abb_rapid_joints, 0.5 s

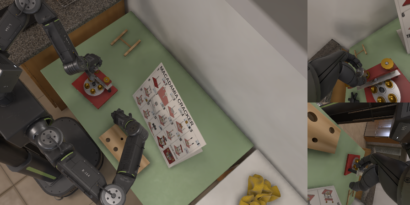R joints 82 89 -102 122 131 -49 -142, 380 -247 155, 58 41 -71, -66 74 -11, 44, tips 13 11 104, 20 67 106, 5 68 106, -8 34 55, -18 32 50. L joints 121 8 -123 123 71 -73 134, 425 7 187, -1 -1 -100, -96 -29 2, 30, tips 13 -18 104, 20 -61 105, 5 -61 105, -9 -34 55, -18 -34 49. Torso joints 739. Base. Camera 155 -612 1550, 25 21 -94, 74 -67 4
T_ROB_R: MoveAbsJ [82.1,89.3,-101.6,122.3,131.0,-49.3,-141.7], vmax, fine, tool0;
T_ROB_R: g_MoveTo 44.4;
T_ROB_R: Set_thumb [12.8,10.7,104.4];
T_ROB_R: Set_index [20.0,67.3,105.7];
T_ROB_R: Set_middle [4.9,68.1,105.7];
T_ROB_R: Set_ring [-8.5,33.8,55.2];
T_ROB_R: Set_little [-18.1,32.5,50.0];
T_ROB_L: MoveAbsJ [120.5,7.9,-123.3,122.6,71.4,-73.0,133.9], vmax, fine, tool0;
T_ROB_L: g_MoveTo 29.9;
T_ROB_L: Set_thumb [12.5,-18.2,104.2];
T_ROB_L: Set_index [19.6,-60.6,104.9];
T_ROB_L: Set_middle [4.9,-60.9,105.5];
T_ROB_L: Set_ring [-8.5,-34.1,55.2];
T_ROB_L: Set_little [-18.5,-33.6,49.3];
Set_torso [738.8];
Set_base [0.0,0.0,0.0];

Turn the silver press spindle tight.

T_ROB_R: MoveAbsJ [82.1,89.2,-101.6,122.5,130.9,-49.2,-141.4], vmax, fine, tool0;
T_ROB_R: g_MoveTo 44.3;
T_ROB_R: Set_thumb [12.4,11.3,104.4];
T_ROB_R: Set_middle [4.9,68.2,105.6];
T_ROB_R: Set_ring [-8.5,33.8,54.5];
T_ROB_R: Set_little [-17.9,32.4,50.1];
T_ROB_L: MoveAbsJ [123.0,-5.0,-126.0,106.8,100.8,-81.2,157.0], vmax, fine, tool0;
T_ROB_L: Set_thumb [12.4,-18.2,104.1];
T_ROB_L: Set_index [19.6,-60.7,104.9];
T_ROB_L: Set_middle [4.9,-60.4,105.4];
T_ROB_L: Set_ring [-8.6,-34.2,54.5];
T_ROB_L: Set_little [-18.0,-33.6,49.1];
Set_base [0.1,-0.1,0.0];
